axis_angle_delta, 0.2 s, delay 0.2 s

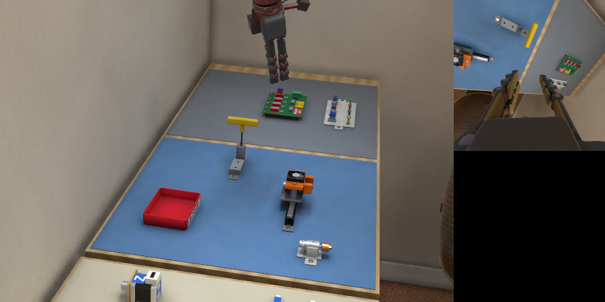R 631 109 279, 1 -43 -90, 63 -70 34, 44. Camera 54 1682 844, 36 -83 -43, -91 -42 4

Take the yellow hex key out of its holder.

position: 3.8 -1.1 0.1; rotation: 0.71 -0.16 -0.69 16.5
